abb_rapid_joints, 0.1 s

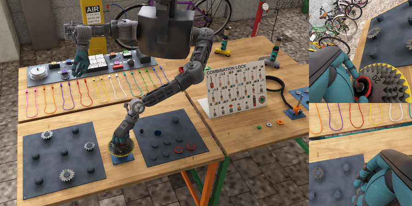R joints 84 75 -59 116 85 -104 -127, 498 -400 382, 79 -21 -58, -56 15 -81, 13, tips 15 33 124, 24 61 125, 6 61 125, -10 40 66. L joints 85 0 -107 54 67 -38 41, 682 -110 110, 9 -2 -100, -86 50 -8, 23, tips 16 -20 107, 17 -72 108, 6 -44 65, -10 -42 58. Torso joints 382. Base. Camera 1690 256 1303, -74 -14 -65, -20 98 2
T_ROB_R: MoveAbsJ [84.3,74.7,-59.0,115.8,85.0,-103.7,-127.2], vmax, fine, tool0;
T_ROB_R: g_MoveTo 13.4;
T_ROB_R: Set_thumb [14.7,32.7,124.2];
T_ROB_R: Set_index [24.1,61.2,125.1];
T_ROB_R: Set_middle [6.1,61.0,124.8];
T_ROB_R: Set_ring [-9.9,40.0,65.7];
T_ROB_L: MoveAbsJ [85.0,-0.3,-106.8,54.5,67.3,-38.2,41.0], vmax, fine, tool0;
T_ROB_L: g_MoveTo 23.0;
T_ROB_L: Set_thumb [16.5,-19.8,107.2];
T_ROB_L: Set_index [16.8,-71.6,107.7];
T_ROB_L: Set_middle [6.4,-44.1,64.8];
T_ROB_L: Set_ring [-9.9,-41.8,57.9];
Set_torso [381.9];
Set_base [0.0,0.0,0.0];

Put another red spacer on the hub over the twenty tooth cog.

T_ROB_R: g_MoveTo 13.5;
T_ROB_R: Set_thumb [14.7,32.5,124.2];
T_ROB_R: Set_index [24.2,61.3,124.7];
T_ROB_R: Set_middle [6.0,61.1,124.8];
T_ROB_R: Set_ring [-9.9,40.0,66.6];
T_ROB_L: MoveAbsJ [84.8,-0.9,-106.4,53.3,69.3,-39.4,38.8], vmax, fine, tool0;
T_ROB_L: g_MoveTo 8.2;
T_ROB_L: Set_thumb [16.5,-22.8,106.2];
T_ROB_L: Set_index [17.9,-68.5,106.7];
T_ROB_L: Set_middle [6.3,-44.0,65.3];
T_ROB_L: Set_ring [-9.9,-41.7,58.4];
Set_base [0.1,0.0,0.0];
